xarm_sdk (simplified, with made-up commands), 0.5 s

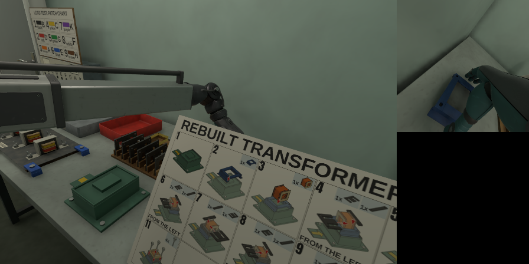R 823 -366 26, 0 0 -100, 1 -100 0, 93, tips 15 -18 118, 21 112 115, 4 113 119, -12 113 115, -28 109 93. Base. Camera 186 -587 402, 79 45 -42, 53 -84 8
arm.set_servo_cartesian([822.8, -366.3, 26.3, -179.7, -0.3, 0.4])
arm.set_gripper_position(850)
arm.move_thumb(14.8, -17.7, 118.2)
arm.move_index(21.1, 111.7, 115.1)
arm.move_middle(3.9, 112.7, 118.8)
arm.move_ring(-12.5, 113.1, 114.5)
arm.move_little(-28.4, 108.7, 93.4)
base.move(0.0, 0.0, 0.0)

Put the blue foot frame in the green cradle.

arm.set_servo_cartesian([823.5, -366.1, 19.9, -179.7, -0.3, 0.3])
arm.move_thumb(14.8, -15.7, 119.2)
arm.move_index(21.1, 107.6, 117.1)
arm.move_middle(3.9, 110.7, 119.9)
arm.move_little(-28.4, 107.3, 94.5)
base.move(0.2, 0.0, 0.0)
